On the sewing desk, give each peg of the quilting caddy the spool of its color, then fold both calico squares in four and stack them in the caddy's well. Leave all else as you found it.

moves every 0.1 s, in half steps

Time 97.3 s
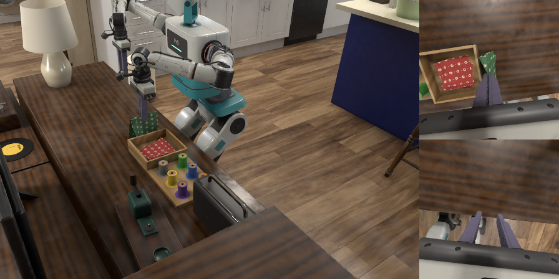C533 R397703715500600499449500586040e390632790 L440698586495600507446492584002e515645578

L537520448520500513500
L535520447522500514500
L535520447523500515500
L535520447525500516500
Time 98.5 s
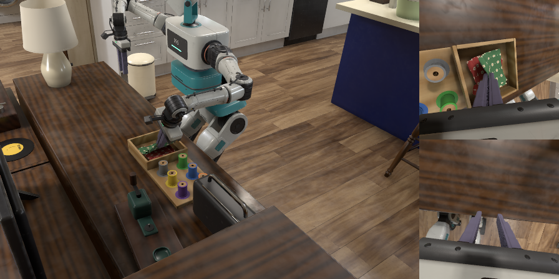C533 R397703715500600499449500586040e390632790 L457710559473587542453450573002e534656578

hold
L500500500500500500540
L500500500502500501540
L500500500502500501540
L500500500500500500540
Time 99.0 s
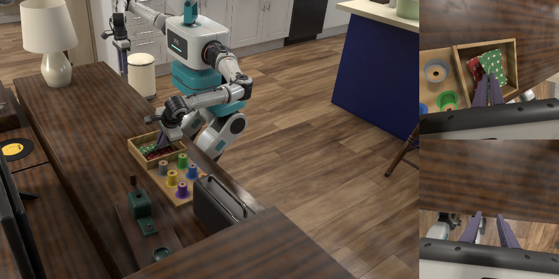C533 R397703715500600499449500586040e390632790 L457709559473586542453450573017e534656578

L499500502500500500540
L500500500500500500534
hold
hold
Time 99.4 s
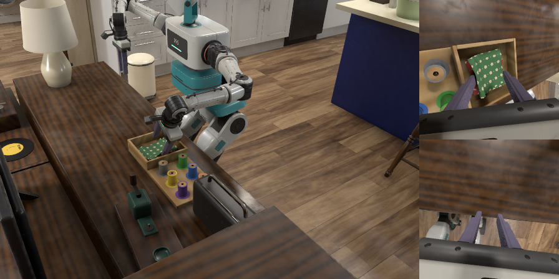C533 R397703715500600499449500586040e390632790 L457709559473587542453450573072e534656578

L500496500
Re500500500 L504480493500502500500e496488499
L509466487497508501500
L508474491489530502500
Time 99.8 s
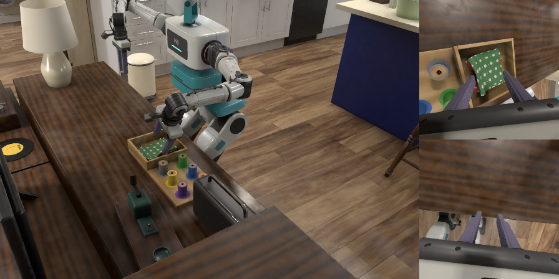C533 R397703715500600499449500586040e390632790 L458706558474587542455450574072e533654578

L506492499479552503500
L503502502476564503500
L503506502475566505500
L501506503475566505500
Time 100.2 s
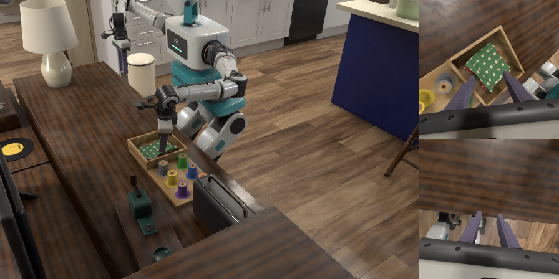C533 R397703715500600499449500586040e390632790 L459705558488593535495464593072e528653578

L498506503475566505500e487488498
L498506503475566505500
L498506503475566505500
L497506501476566503500
